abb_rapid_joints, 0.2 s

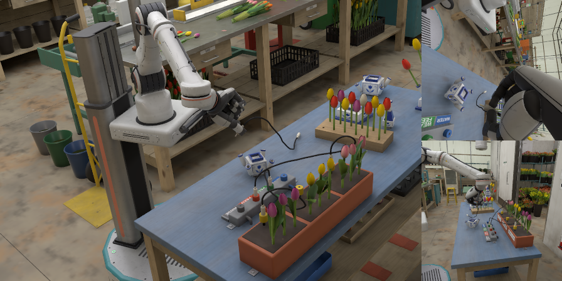R joints 42 31 83 -97 -124 35, 556 -216 237, 54 37 -76, -58 82 -1, 0, tips 24 53 153, 27 78 156, 9 64 89, -14 61 80, -31 59 72. Torso joints 517. Base. Camera 1178 -1552 997, -43 77 -47, 89 44 -11
MoveAbsJ [42.5,31.3,83.5,-96.7,-123.9,35.4], vmax, fine, tool0;
g_MoveTo 0.0;
Set_thumb [24.1,52.7,153.2];
Set_index [27.0,77.7,155.8];
Set_middle [9.3,64.5,88.8];
Set_ring [-14.3,61.2,79.5];
Set_little [-31.1,59.4,72.1];
Set_torso [516.7];
Set_base [0.0,0.0,0.0];

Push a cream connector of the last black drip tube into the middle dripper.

MoveAbsJ [45.2,35.9,79.2,-88.7,-118.5,28.5], vmax, fine, tool0;
g_MoveTo 0.4;
Set_thumb [28.5,79.0,138.2];
Set_index [31.3,52.6,138.7];
Set_middle [9.4,63.7,89.5];
Set_ring [-14.5,61.7,79.2];
Set_little [-30.5,59.4,72.1];
Set_base [-0.1,-0.1,0.0];
